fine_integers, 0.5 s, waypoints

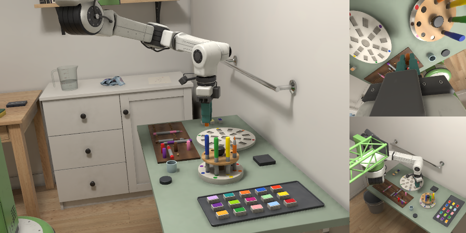R 718 -62 921, 0 1 -100, -48 -88 -1, 13. Base. Camera 402 -1223 1334, 16 93 -32, 98 -19 -5
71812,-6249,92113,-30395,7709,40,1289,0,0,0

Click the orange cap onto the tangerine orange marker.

76359,-19049,94899,-31314,2064,-54,36,-4,1,-1
